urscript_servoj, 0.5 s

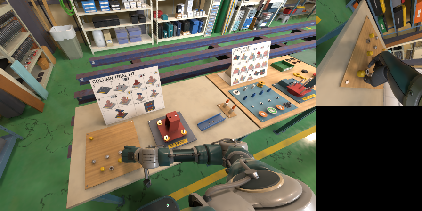R joints 23 37 -73 118 5 -51 -1, 388 25 880, 46 -13 -88, 27 96 0, 16, tips 14 25 125, 15 69 125, 7 44 74, -10 40 66, -22 39 59. Torso joints 839. Base. Head -20 49. Camera 125 -30 1557, 61 -22 -76, -34 -94 0
servoj([0.4081, 0.6474, -1.2675, 2.0568, 0.0930, -0.8929, -0.0220])
rq_move(212)
set_thumb([0.014, 0.025, 0.125])
set_index([0.015, 0.069, 0.125])
set_middle([0.007, 0.044, 0.074])
set_ring([-0.010, 0.040, 0.066])
set_little([-0.022, 0.039, 0.059])
set_torso([0.839])
set_base([0.000, 0.000, 0.0000])
set_head([-0.3492, 0.8587])

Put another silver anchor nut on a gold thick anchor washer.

servoj([0.4076, 0.6485, -1.2684, 2.0525, 0.0950, -0.8902, -0.0224])
rq_move(255)
set_thumb([0.015, 0.034, 0.125])
set_index([0.016, 0.060, 0.126])
set_little([-0.021, 0.039, 0.060])
set_base([0.000, 0.000, -0.0005])
